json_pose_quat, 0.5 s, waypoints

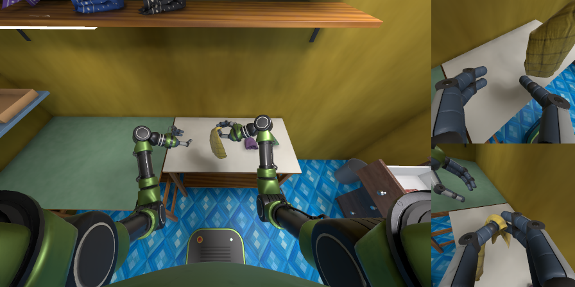R 625 -21 367, 59 72 -36, 80 -46 39, 0, tips 0 -7 146, 12 5 148, -12 5 147. L 615 173 301, 65 -48 -58, -65 -76 -9, 55, tips 0 37 145, 12 -35 146, -12 -35 146. Base. Head 0 54. Camera 107 0 948, 58 0 -81, 0 -100 0
{"right": {"position": [0.625, -0.021, 0.367], "rotation": [0.124, -0.654, -0.504, -0.550], "gripper": 0.000, "thumb": [0.000, -0.007, 0.146], "index": [0.012, 0.005, 0.148], "middle": [-0.012, 0.005, 0.147]}, "left": {"position": [0.615, 0.173, 0.301], "rotation": [0.119, 0.827, -0.328, 0.441], "gripper": 0.055, "thumb": [0.000, 0.037, 0.145], "index": [0.012, -0.035, 0.146], "middle": [-0.012, -0.035, 0.146]}, "base": [0.000, 0.000, 0.000], "head": [-0.001, 0.948]}

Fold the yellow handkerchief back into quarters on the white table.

{"right": {"position": [0.618, -0.019, 0.380], "rotation": [0.119, -0.650, -0.501, -0.559], "thumb": [0.000, 0.007, 0.140], "index": [0.012, -0.006, 0.143], "middle": [-0.012, -0.004, 0.143]}, "left": {"position": [0.609, 0.185, 0.235], "rotation": [0.173, 0.740, -0.398, 0.513]}}
